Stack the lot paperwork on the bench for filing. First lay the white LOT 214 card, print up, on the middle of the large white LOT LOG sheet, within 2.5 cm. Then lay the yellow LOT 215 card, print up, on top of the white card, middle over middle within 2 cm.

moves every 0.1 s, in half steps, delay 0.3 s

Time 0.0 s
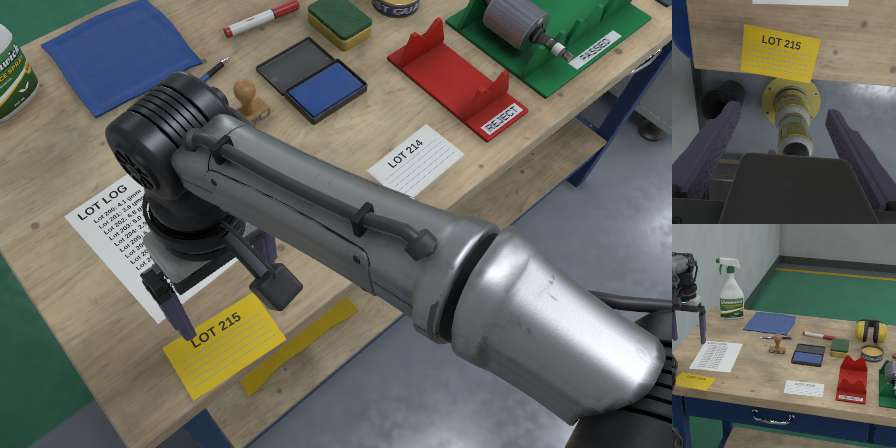C560 R476632303500600500576500565080e534558260

hold
R508502509500506500500
R520508525500514500500
R534512543500524500500
R542516556500532500500
R549518564500536500500
R550518565500536500500
R550518565502536499500
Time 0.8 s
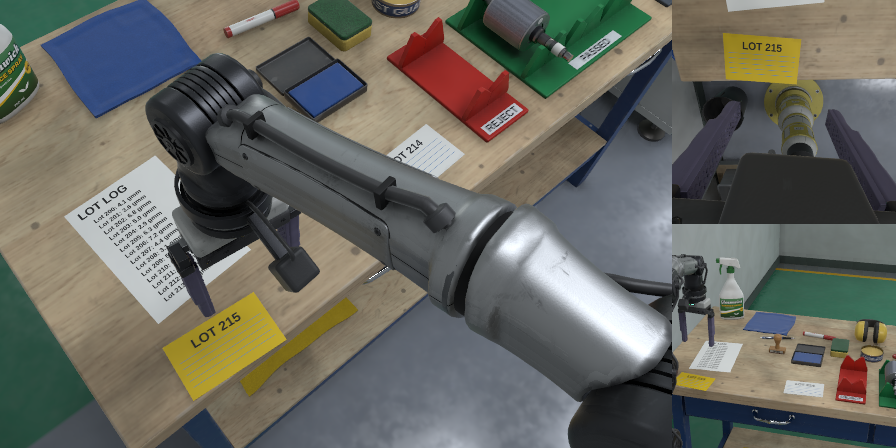C560 R482633310500600500584500554080e535558261

R549518564502538499500
R549518564500538500500
R550518565500536500500
R550518565502536499500
R549518564502536499500
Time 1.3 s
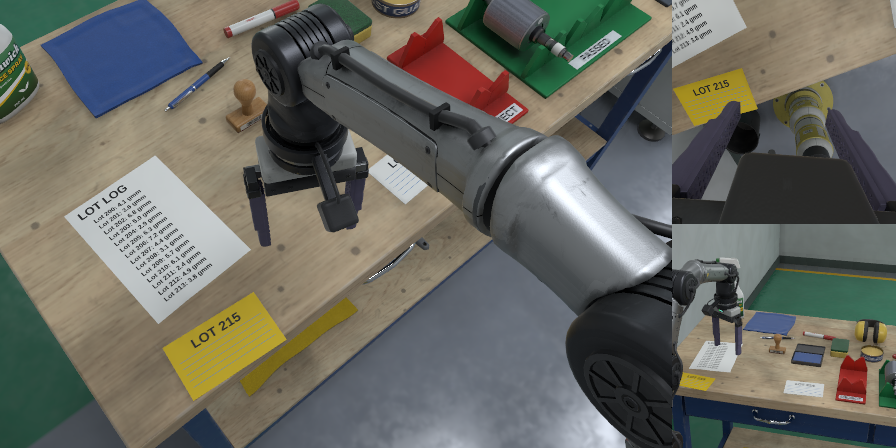C560 R496639328500600500598501521080e537560270

R549518564502536499500
R551518563500536500500
R549520564500536500500
R549524564502536499500
R548528562502536499500
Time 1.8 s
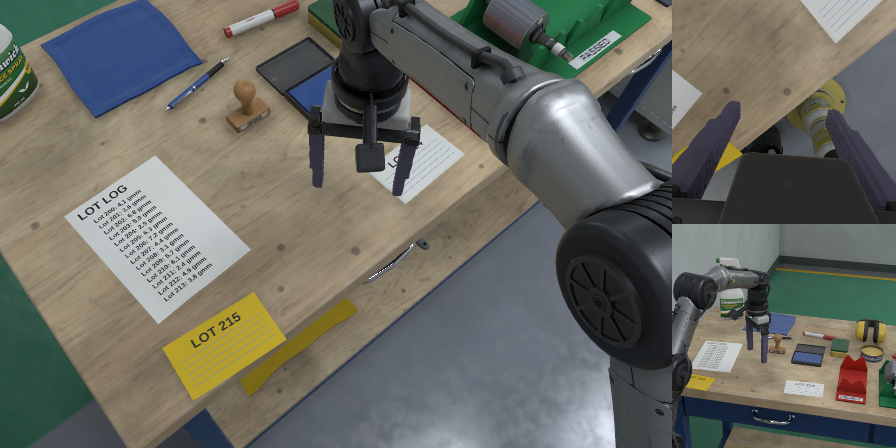C560 R511644348499600500598500482080e540565283

R547530560500538500500
R546538559500538500500
R542546556502536499500
R537554548502536499500
R530564540500536500500
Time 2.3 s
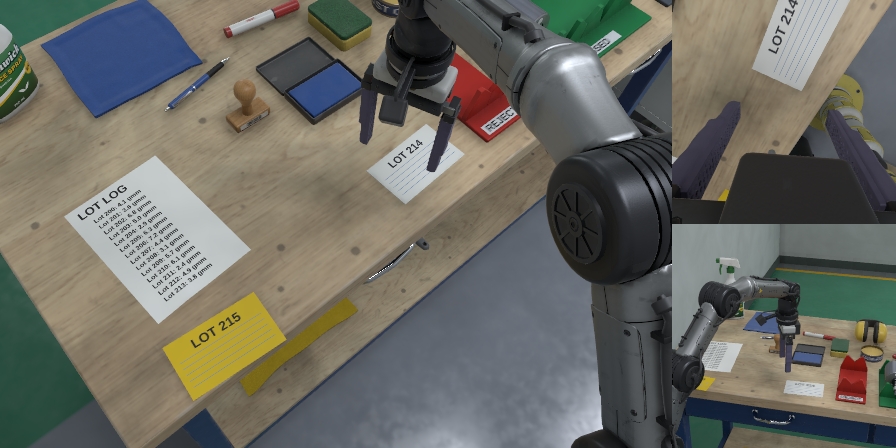C560 R525652365499600499586500448080e544574297

R520562528500528500500
R510552513502514499500
R505532504502504499500
R501514502
hold
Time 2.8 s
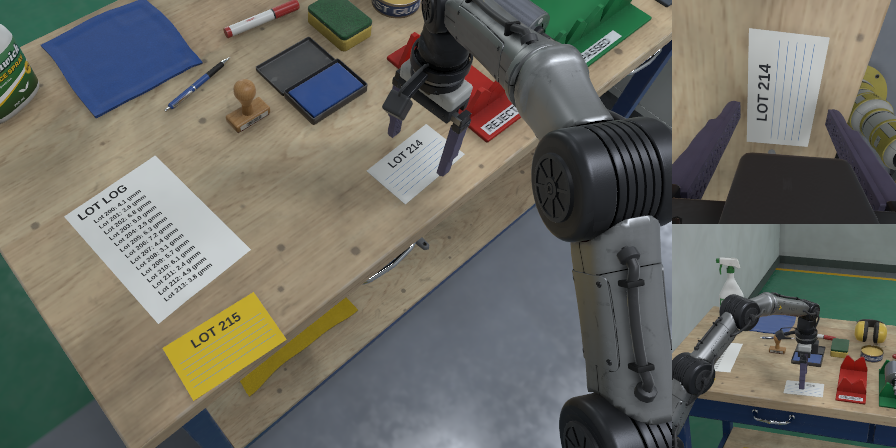C560 R532668374500600500569500427080e546583307

hold
hold
R498506501
R499514503
R501518502
R501516502
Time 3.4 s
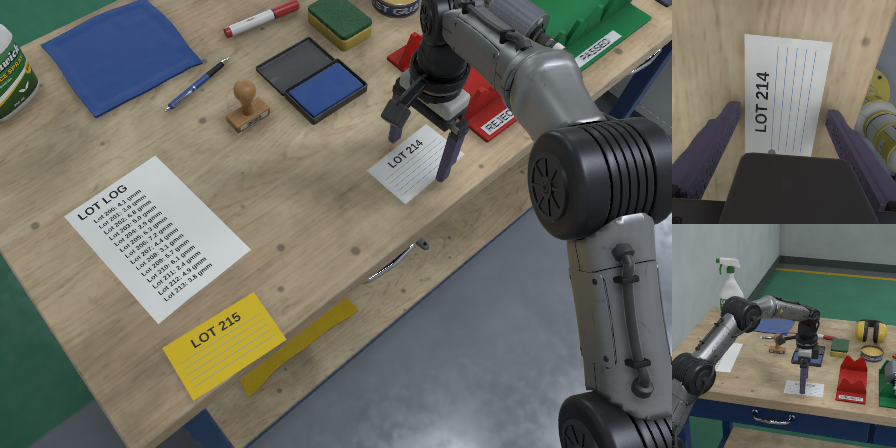C560 R532670375500600500568500427080e546583307

R500514500
R500510500
R500506500500498500500
hold
hold
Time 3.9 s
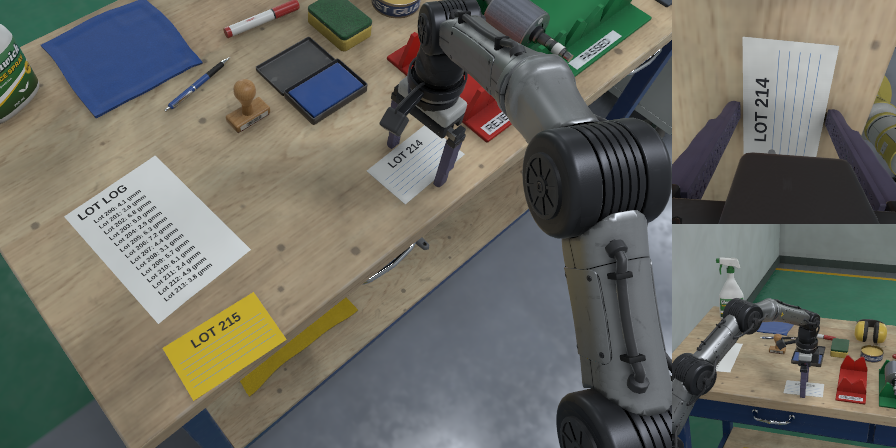C560 R532674375500600500569500427080e546585308

R502506499500500500495
hold
R499506498500500500495
hold
hold
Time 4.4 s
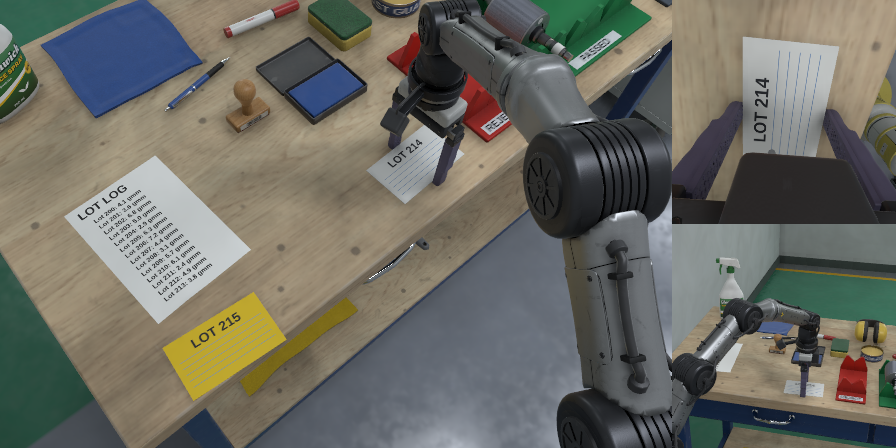C560 R532674375500600500569500428076e546585308

hold
R499486498
R492466495
R465450489
R437454478
R417470472
R404490468
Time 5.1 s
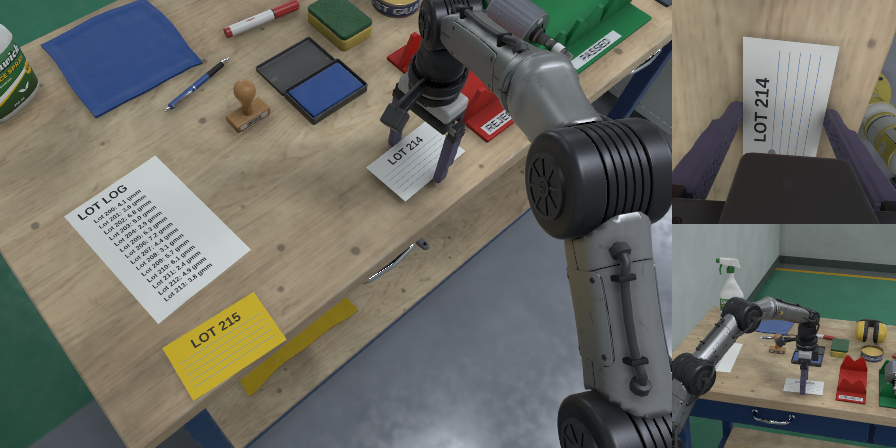C560 R530669374500600500569500428076e544582306

R398498465
R398500465
R401502465
R401502465498498501500
R399500466
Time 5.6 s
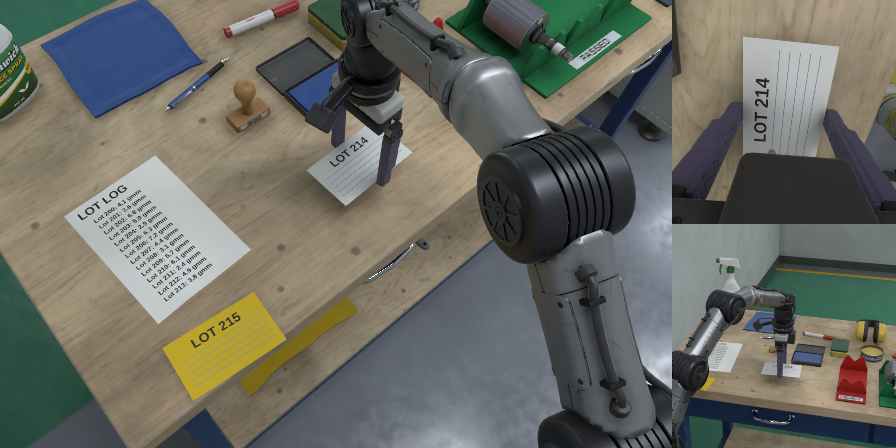C560 R505664366500600500569500428076e532581301

R399500466
R399500466
R400500463
R400500463
R399502466
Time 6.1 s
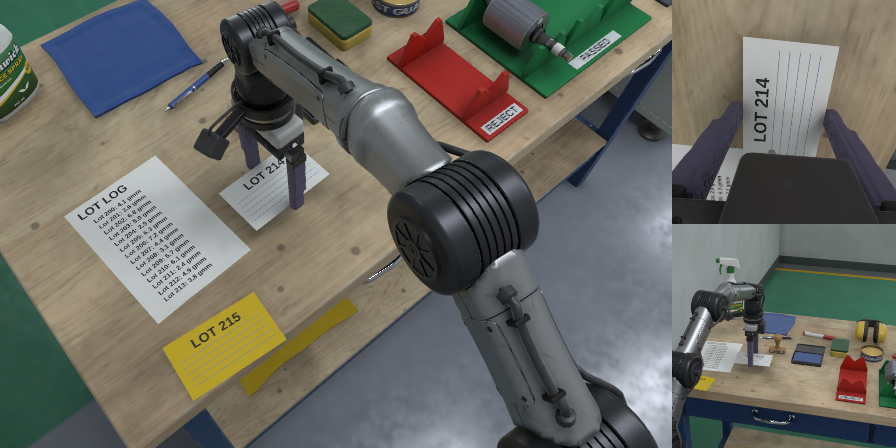C560 R477664356500600500570499428076e517587298

R404510468
R415520470501498502500
R441530480
R469532491
R489520497
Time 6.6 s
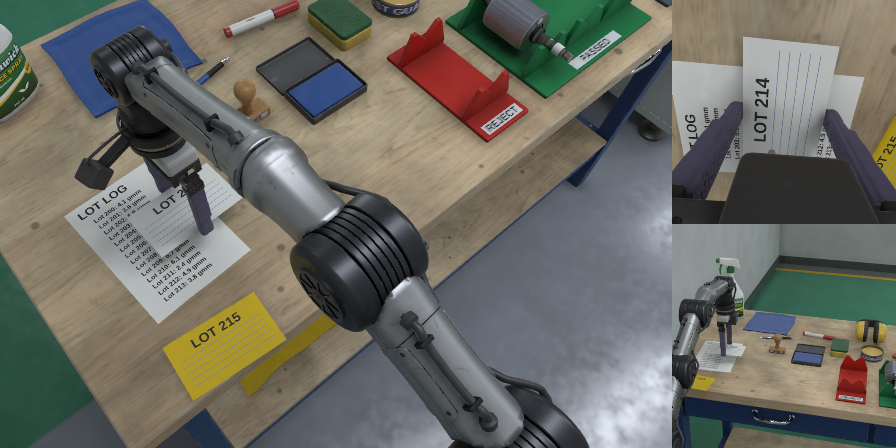C560 R450665347500600500570500428076e500600296

R497506499
hold
hold
R500508500
R500516500
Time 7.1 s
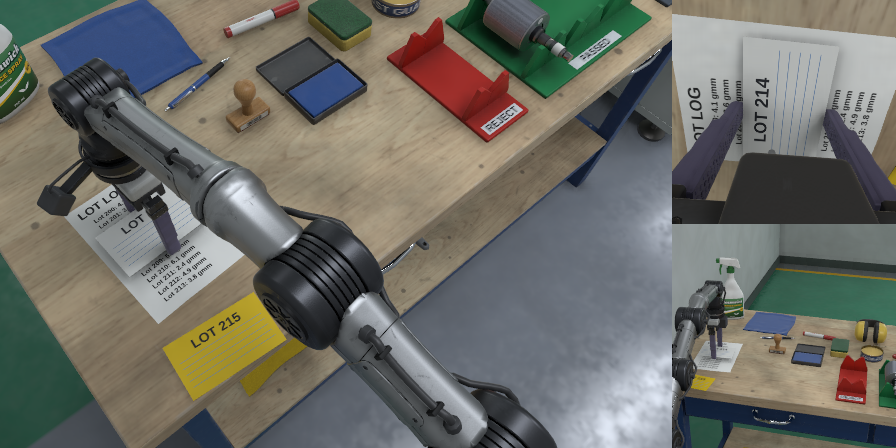C560 R443670345500600500570500429076e498604296

R502516499
R500510500500500500514
hold
hold
hold
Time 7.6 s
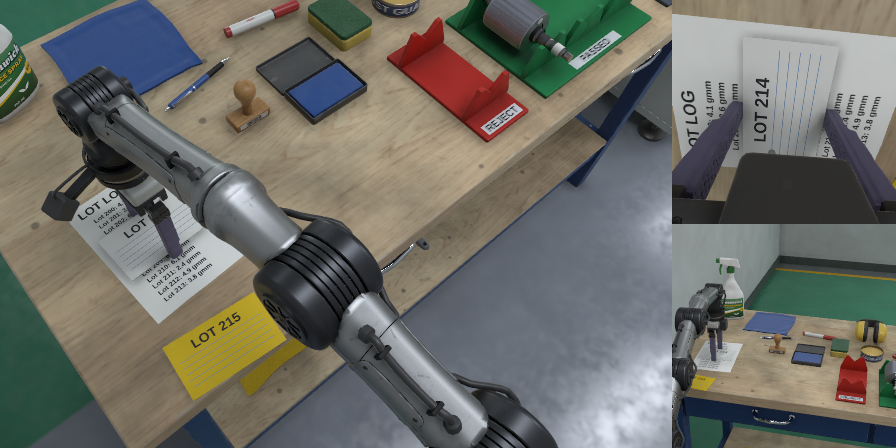C560 R444673345500600500570500429076e498604296

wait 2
R502480499
R506460494500502500500
R520450471500506500500
R538456444499508498500
R551470426500508500500
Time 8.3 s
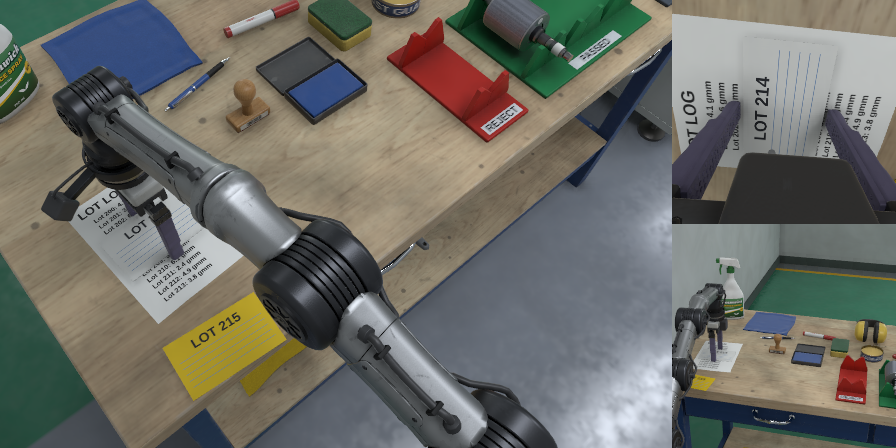C560 R444670345499600500570500429080e498602295

R560490415500508500500
R562498410500510500500
R560502411499510498500
R559512416499508498500
R554522424499508498500
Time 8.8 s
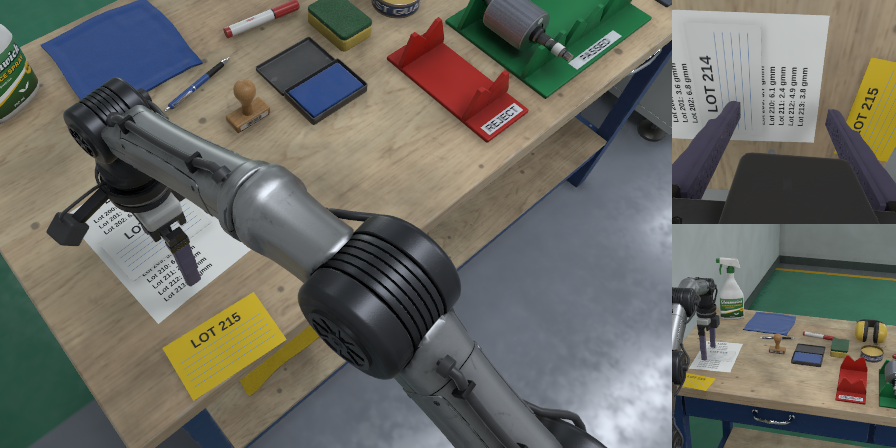C560 R456663326499600500564501423080e512577280

R537528449497506499500
R517532475498504501500
R507522489
hold
hold
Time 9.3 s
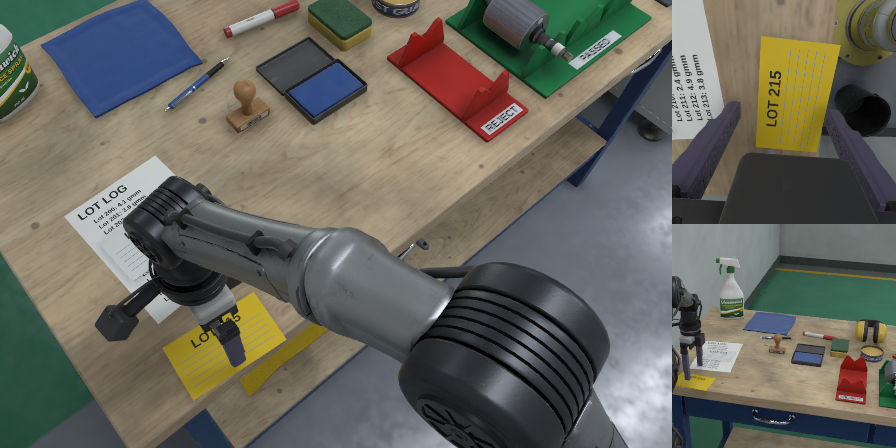C560 R469668308500600500559500419080e520569270

hold
R501508502
R501514502
R500518500
R500516500
R500512500
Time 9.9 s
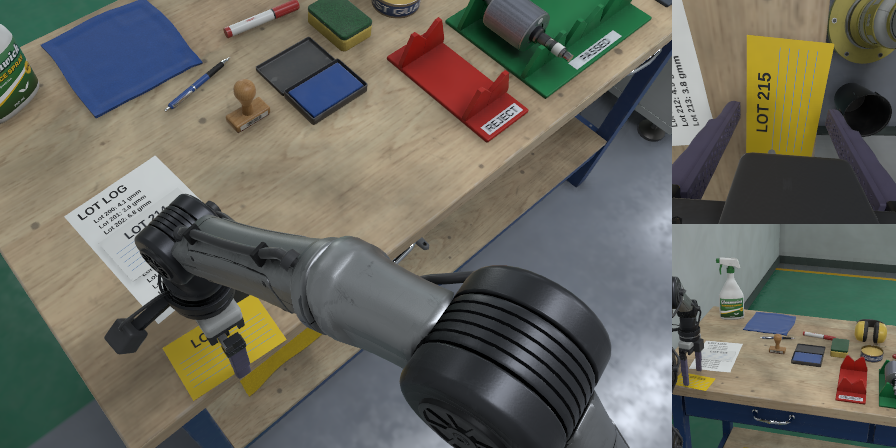C560 R470671307499600500558500419080e520570270

R500510500
hold
hold
R500504500499500498495
hold
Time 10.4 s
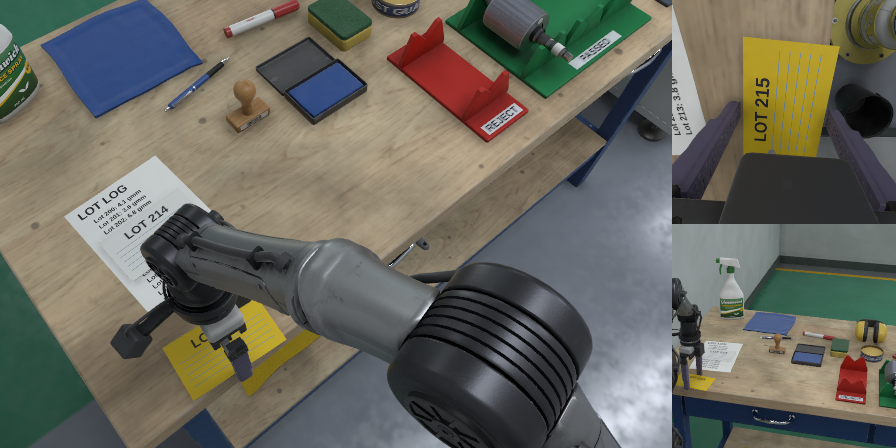C560 R470674307499600500558500419080e519571271

hold
R502504499500500500495
R502504499500500500495
R500504500
hold
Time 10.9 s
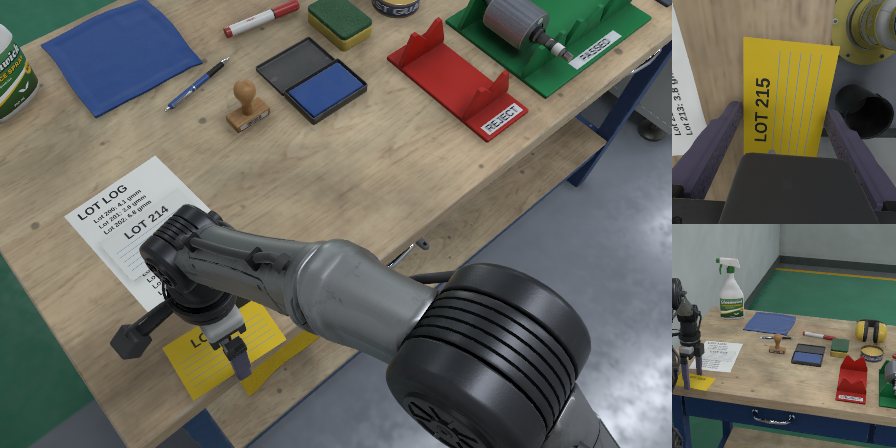C560 R470674307500600500558500419076e519571271

R500504500499500498495
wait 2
R498484501
R495464508499498498500
R479454530500496500500
R461458555500492500500
R449472574500490500500
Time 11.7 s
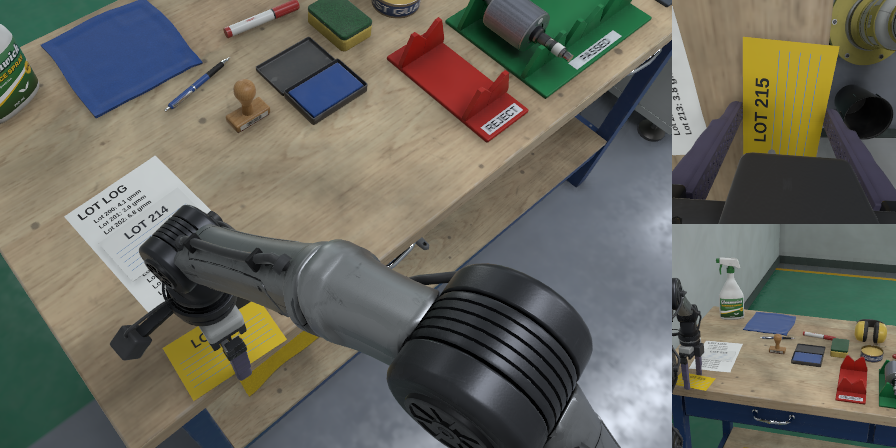C560 R469671307500600500558500419076e519570270

R442490585500490500500
R439500587500492500500
R439502587501492502500
R441508584501490502500
R446518576501490502500
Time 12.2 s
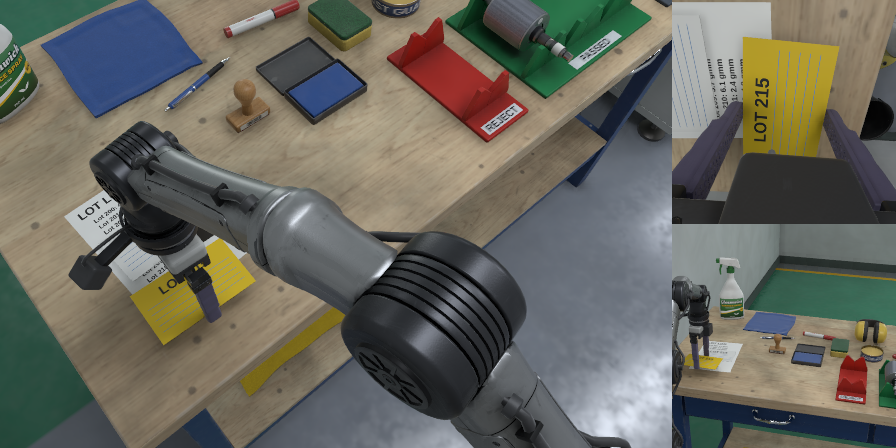C560 R459664323501600499564499423076e512577280

R463528551
R482530528503498501500
R491518512503498501500
hold
hold
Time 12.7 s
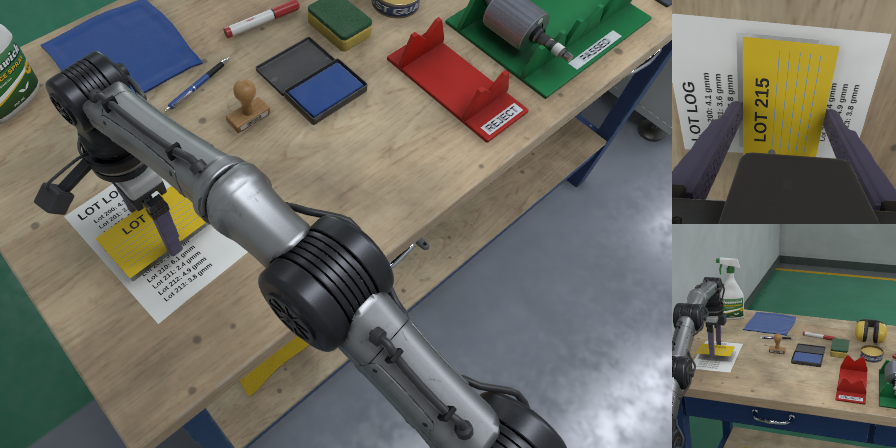C560 R445668343500600499569499428076e499601295

hold
R500508500
R500516500
R500516500
R500510500500500500514
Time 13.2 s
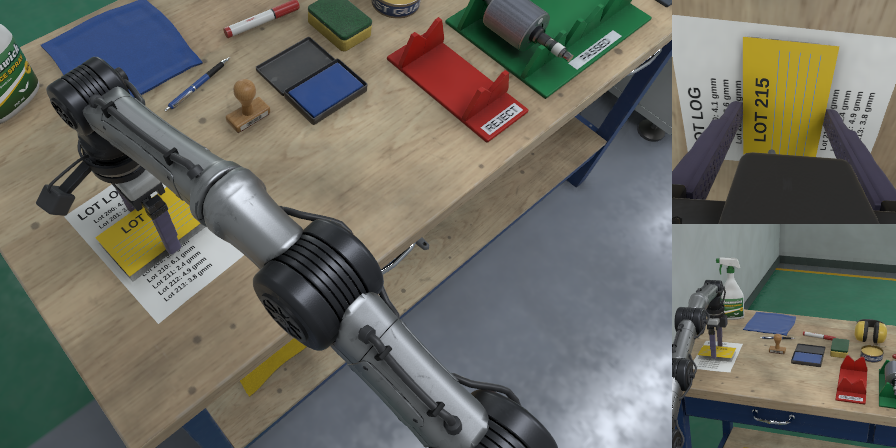C560 R443671345500600500570500429076e498604296

hold
hold
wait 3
R500486500
R500470500
R502450496
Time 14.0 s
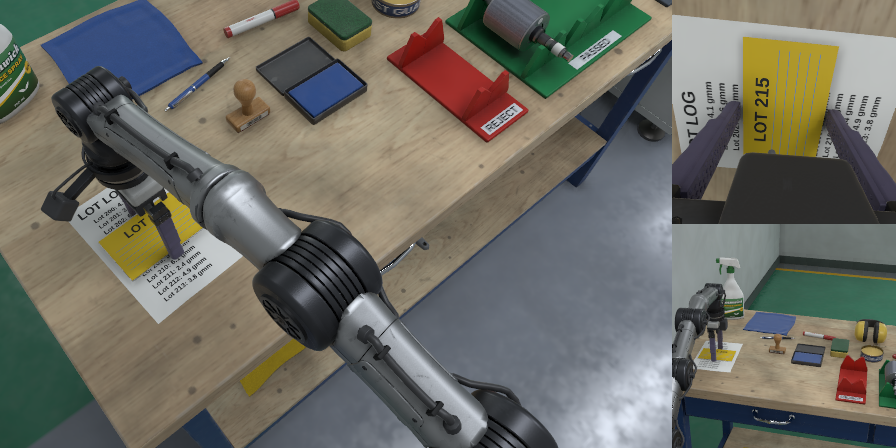C560 R444673345500600500570500429080e498604296

R507436493
R515426486
R522424479
R526428477
R526438477
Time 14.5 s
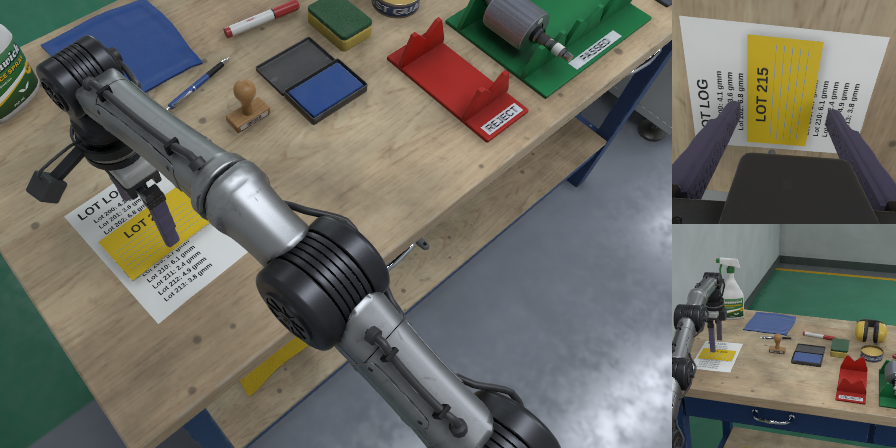C560 R445661344500600500570500429080e499601295

R522456482
R515472486
R507486493
R502494499
hold
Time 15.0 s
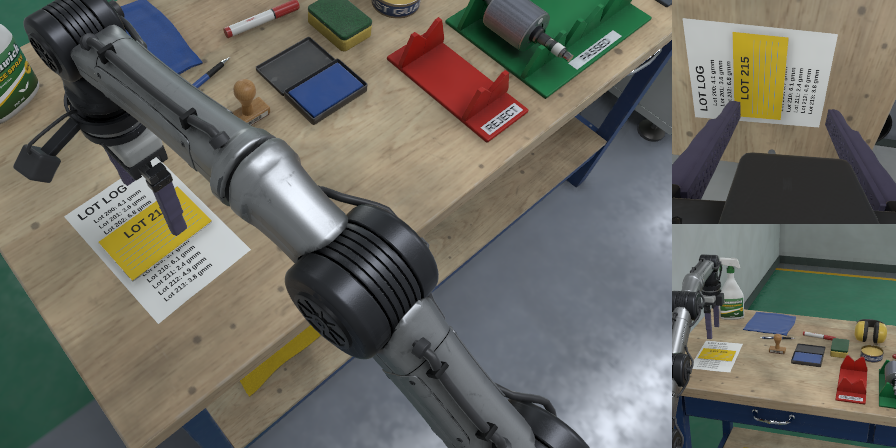C560 R451644338500600500570500429080e505587289

hold
hold
hold
hold
hold
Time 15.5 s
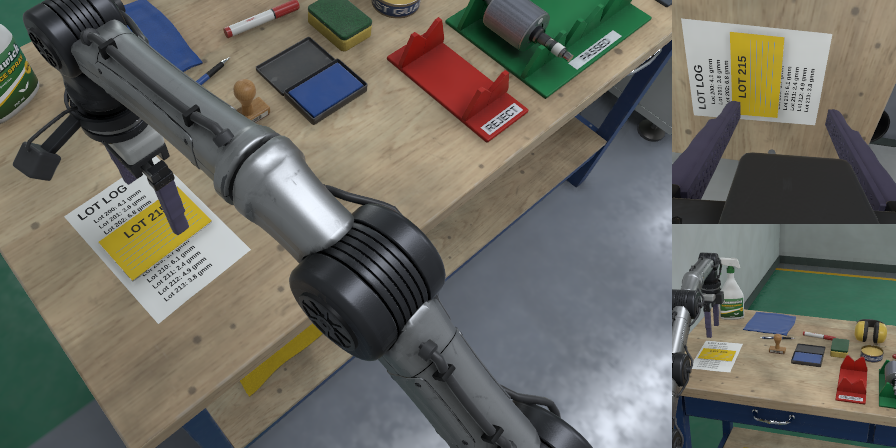C560 R451643338500600500570500429080e506587289

hold
hold
hold
hold
